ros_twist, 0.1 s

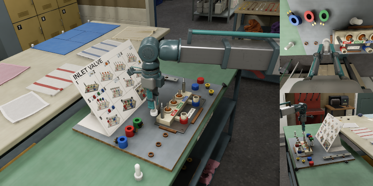R 689 283 160, 0 0 -100, -1 -100 0, 17. Camera 288 939 709, 48 -69 -54, -85 -52 -9

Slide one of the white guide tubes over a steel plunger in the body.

twist: {linear: {x: -0.009, y: -0.129, z: 0.102}, angular: {x: 0.00, y: 0.00, z: 0.00}}
gripper: {position: 0.009}
